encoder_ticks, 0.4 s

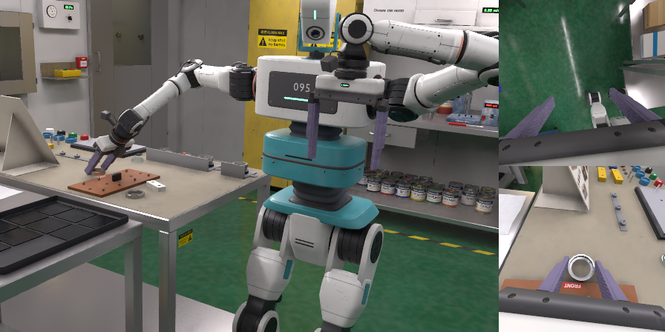R joints 86 117 -116 107 -144 66 106, 180 -756 29, -2 -67 -74, -100 3 0, 59. L joints 125 51 -101 113 -64 97 -119, 382 218 271, 0 0 -100, 0 -100 0, 128. Torso joints 362. Base. Camera 1349 584 512, -83 -50 -25, -53 85 5
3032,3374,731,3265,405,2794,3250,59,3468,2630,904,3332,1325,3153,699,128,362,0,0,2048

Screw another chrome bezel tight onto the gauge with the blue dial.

3055,3440,852,3238,619,2781,3095,49,3468,2630,904,3332,1324,3153,698,128,363,0,0,2048
